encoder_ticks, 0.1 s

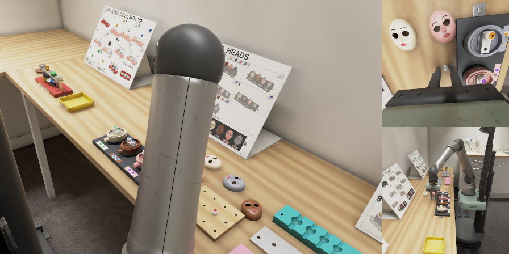R joints -28 22 22 104 -10 56 -35, 377 349 21, 0 0 -100, -100 1 0, 22. Torso joints 325. Base. Camera -97 -204 558, 60 61 -52, 73 -68 5
1727,2294,2298,3234,1939,2685,1645,22,325,0,0,2048

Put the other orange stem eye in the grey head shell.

1726,2300,2297,3241,1935,2673,1647,22,325,0,0,2048
